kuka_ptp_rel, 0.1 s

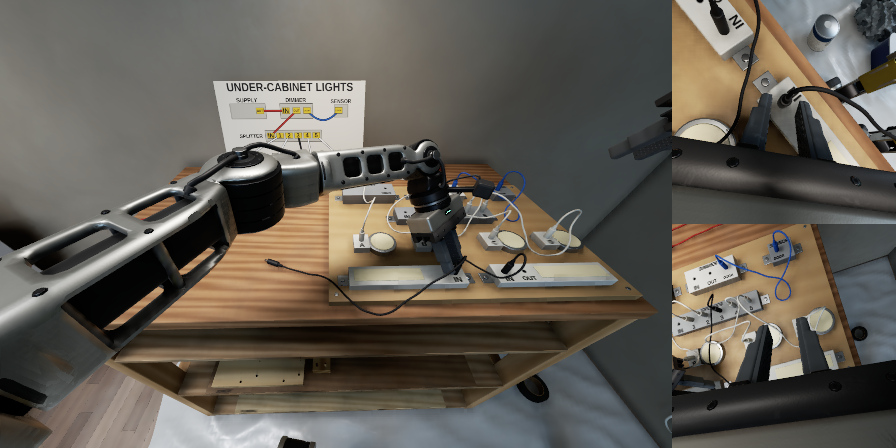R joints 125 70 -105 92 -88 74 17, 531 -400 255, 57 5 -82, 8 -100 0, 26. L joints 86 -9 -94 48 -55 76 101, 433 -171 55, -38 -46 -80, -77 64 0, 26. Torso joints 398. Base. Head 8 41. Camera 123 12 399, 75 11 -66, 15 -99 0

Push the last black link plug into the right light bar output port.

L: PTP_REL {A1 -0.07, A2 0.08, A3 0.04, A4 0.03, A5 0.05, A6 -0.06, A7 -0.08}
